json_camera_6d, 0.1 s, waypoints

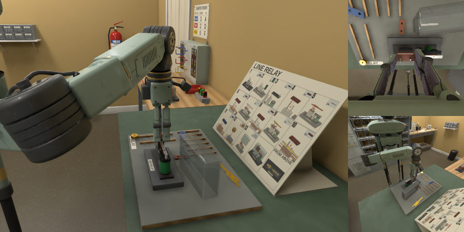R -40 43 709, -1 93 37, 22 36 -90, 43. Base. Camera 1266, 1 -93 -37
{"arm": {"position": [-0.040, 0.043, 0.709], "rotation": [0.974, -0.074, 0.212, 0.225, 0.362, -0.905], "gripper": 0.043}, "base": [0.000, 0.000, 0.000]}

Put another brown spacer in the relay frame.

{"arm": {"position": [-0.040, 0.045, 0.710], "rotation": [0.975, -0.063, 0.215, 0.223, 0.351, -0.909], "gripper": 0.033}, "base": [0.000, 0.000, 0.000]}
